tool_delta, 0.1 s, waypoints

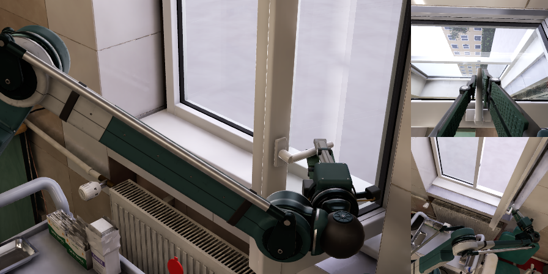R 251 694 1174, 4 1 100, 0 100 -1, 16. Camera 2148, 0 49 87, 100 1 0

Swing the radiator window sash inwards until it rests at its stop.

R510498492501500500484
